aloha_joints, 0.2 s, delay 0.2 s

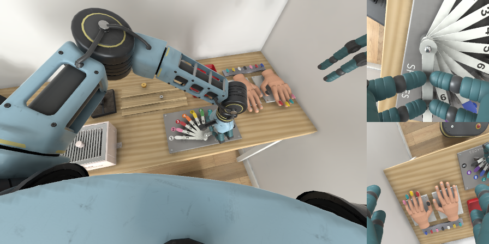R joints 3 132 11 108 -46 88 110, 385 -352 1163, 0 0 -100, 0 100 0, 112, tips 19 -66 131, 19 66 131, -19 66 131, -19 -66 131. L joints 98 -8 -115 90 -81 64 125, 347 -104 863, 0 0 -100, 85 52 0, 2, tips 18 9 108, 19 -9 108, -19 -9 109, -19 9 109. Torso joints 697. Base. Head 6 63. Camera 116 4 1377, 45 5 -89, 11 -99 0
[1.714, -0.132, -2.003, 1.576, -1.413, 1.122, 2.185, 0.02, 0.018, 0.009, 0.108, 0.019, -0.009, 0.108, -0.019, -0.009, 0.109, -0.019, 0.009, 0.109, 0.046, 2.304, 0.188, 1.879, -0.804, 1.543, 1.922, 1.00, 0.019, -0.066, 0.131, 0.019, 0.066, 0.131, -0.019, 0.066, 0.131, -0.019, -0.066, 0.131, 0.697, 0.000, 0.000, 0.000, 0.107, 1.098]

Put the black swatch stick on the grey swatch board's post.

[1.692, -0.143, -2.025, 1.561, -1.430, 1.103, 2.188, 0.00, 0.018, 0.008, 0.107, 0.019, -0.006, 0.106, -0.019, -0.005, 0.106, -0.019, 0.006, 0.106, 0.046, 2.305, 0.188, 1.879, -0.804, 1.542, 1.922, 1.00, 0.019, -0.066, 0.131, 0.019, 0.066, 0.131, -0.019, 0.066, 0.131, -0.019, -0.066, 0.131, 0.697, 0.000, 0.000, 0.000, 0.106, 1.098]
